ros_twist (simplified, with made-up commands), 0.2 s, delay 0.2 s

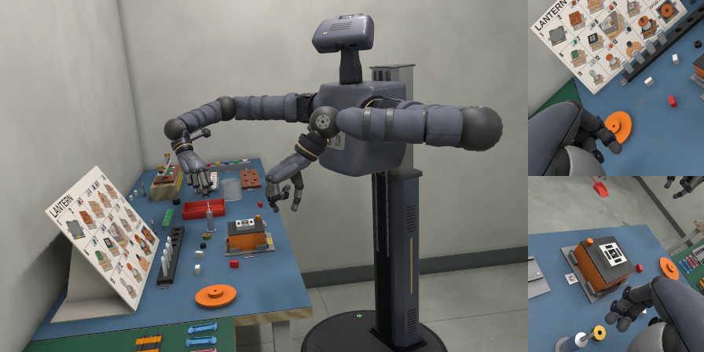R 525 -153 134, 0 0 -100, -18 98 0, 33, tips 15 23 124, 24 70 125, 6 71 125, -10 40 66, -22 39 60. L 450 291 191, 0 -1 -100, -91 42 -1, 15, tips 15 -26 125, 15 -68 125, 6 -43 74, -10 -40 66, -21 -39 60. Base. Camera 904 1241 555, -38 -89 -26, -91 41 -9

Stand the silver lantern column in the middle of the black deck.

right_twist: {linear: {x: -0.039, y: 0.020, z: -0.141}, angular: {x: 0.00, y: 0.00, z: 0.00}}
right_gripper: {position: 0.033}
right_thumb: {thumb_x: 0.000, thumb_y: 0.000, thumb_z: 0.000}
right_index: {index_x: 0.000, index_y: 0.000, index_z: 0.000}
right_middle: {middle_x: 0.000, middle_y: 0.000, middle_z: 0.000}
right_ring: {ring_x: 0.000, ring_y: 0.000, ring_z: 0.000}
right_little: {little_x: 0.000, little_y: 0.000, little_z: 0.000}
left_twist: {linear: {x: 0.000, y: 0.000, z: 0.000}, angular: {x: 0.00, y: 0.00, z: 0.00}}
left_gripper: {position: 0.014}
left_thumb: {thumb_x: 0.000, thumb_y: 0.000, thumb_z: 0.000}
left_index: {index_x: 0.000, index_y: 0.000, index_z: 0.000}
left_middle: {middle_x: 0.000, middle_y: 0.000, middle_z: 0.000}
left_ring: {ring_x: 0.000, ring_y: 0.000, ring_z: 0.000}
left_little: {little_x: 0.000, little_y: 0.000, little_z: 0.000}
cmd_vel: {linear: {x: 0.000, y: 0.000}, angular: {z: 0.00}}
